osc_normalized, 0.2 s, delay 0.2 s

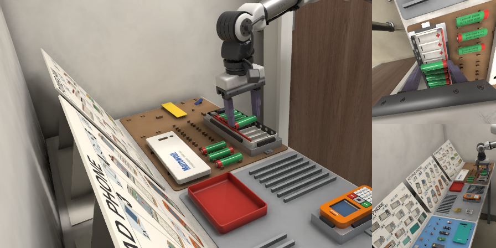R 544 -183 62, -7 -3 -100, 91 41 -7, 64. Base. Camera 670 556 405, 3 -90 -43, -99 2 -10

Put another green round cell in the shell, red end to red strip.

[0.000, -0.002, -0.025, 0.011, -0.030, 0.000, 0.01, 0.000, 0.000, 0.000]
